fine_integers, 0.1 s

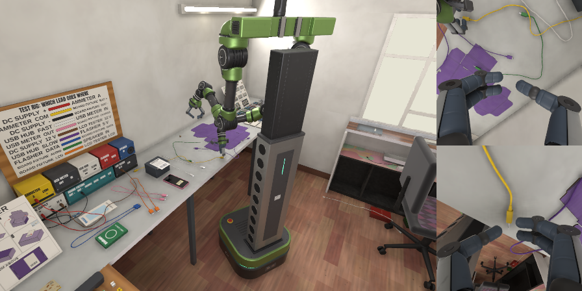R 276 152 832, 1 -8 -100, 94 -34 4, 20, tips 0 -19 129, 12 18 130, -12 18 130. L 465 280 1071, 0 0 -100, 40 92 0, 19, tips 0 19 129, 12 -18 131, -12 -18 131. Base. Camera -992 860 1757, 76 -40 -50, -46 -89 2
27591,15223,83250,25072,17627,-586,2013,0,-1936,12944,1152,1793,13032,-1151,1781,13013,46480,28032,107082,-6392,-30731,-35,1937,0,1873,12943,1152,-1766,13057,-1151,-1782,13072,0,0,0

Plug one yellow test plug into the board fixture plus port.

28182,15959,81182,26469,15601,-592,2034,0,-1958,12954,1152,1821,13046,-1151,1809,13027,46492,28049,107061,-6392,-30728,-51,1928,0,1853,12933,1151,-1785,13075,-1151,-1780,13106,-9,15,0
